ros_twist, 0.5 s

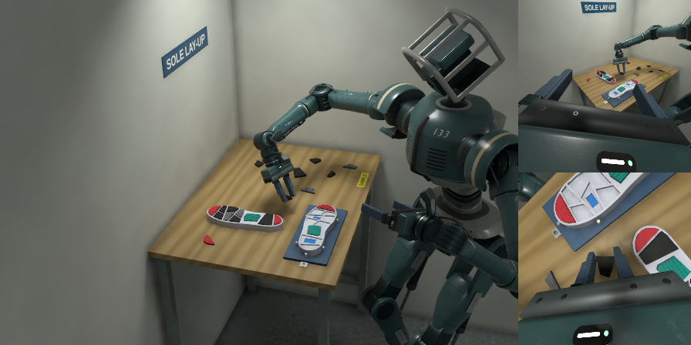R 397 -345 74, -18 43 -88, 94 35 -2, 32. L 427 207 341, 18 -98 -7, -94 -15 -31, 110. Base. Camera 1263 1256 1179, -37 -79 -49, -89 45 -4

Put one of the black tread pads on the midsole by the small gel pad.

right_twist: {linear: {x: -0.034, y: 0.047, z: 0.002}, angular: {x: 0.01, y: 0.00, z: 0.73}}
right_gripper: {position: 0.028}
left_twist: {linear: {x: 0.000, y: 0.000, z: 0.000}, angular: {x: 0.00, y: 0.00, z: 0.00}}
left_gripper: {position: 0.110}
cmd_vel: {linear: {x: 0.000, y: 0.000}, angular: {z: 0.000}}
